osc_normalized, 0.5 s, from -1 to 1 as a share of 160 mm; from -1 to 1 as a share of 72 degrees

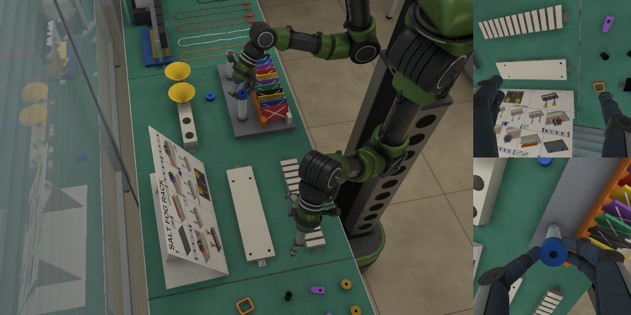R 360 -222 166, 4 -6 -100, -86 -51 0, 25, tips 0 -21 144, 12 20 145, -12 22 146. L 365 340 263, 11 -26 -96, 24 94 -23, 126, tips 0 75 145, 12 -74 147, -12 -74 147. Base. Camera 622 785 1299, -13 -55 -83, -97 24 0

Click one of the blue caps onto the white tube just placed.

[0.001, 0.003, 0.081, -0.002, -0.001, 0.000, 0.83, 0.000, 0.007, -0.013, 0.000, 0.000, 0.000, 0.000, 0.012, 0.006, 0.005, -0.002, -0.001, 0.000, 0.000, 0.000, -1.00, 0.000, 0.000, 0.000, 0.000, 0.000, 0.000, 0.000, 0.000, 0.000, 0.000, 0.000, 0.000]
